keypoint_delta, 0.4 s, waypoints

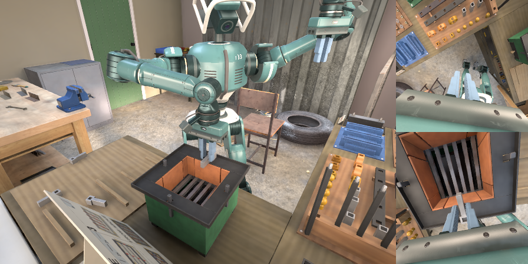R 23 379 545, 0 100 0, -84 0 54, 18. L 405 124 733, 1 100 1, -98 1 -19, 13. Base. Camera 574, -1 48 88, 100 2 0

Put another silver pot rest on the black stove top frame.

R488479500498499499500499502 L500500500 B500500500
